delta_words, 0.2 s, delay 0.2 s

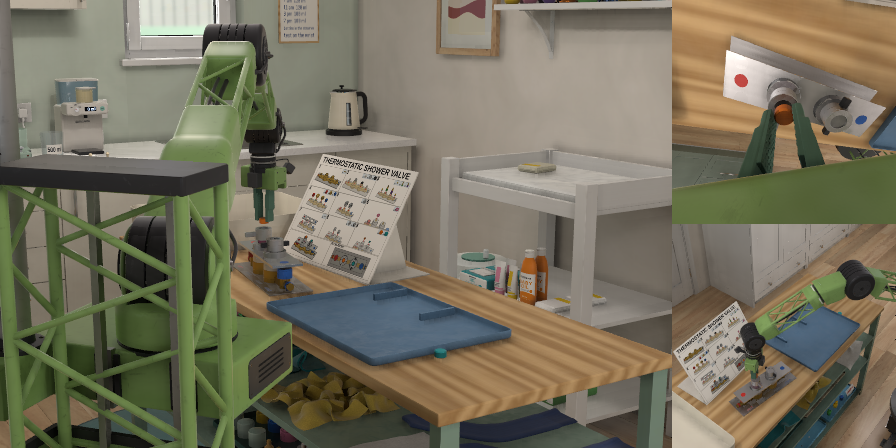R -181 492 2433, 0 100 0, 82 0 -57, 22. Base. Camera 628, 0 20 98, 100 0 0

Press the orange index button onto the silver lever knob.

R left 1 down 6 away 1 close 9 B500500500
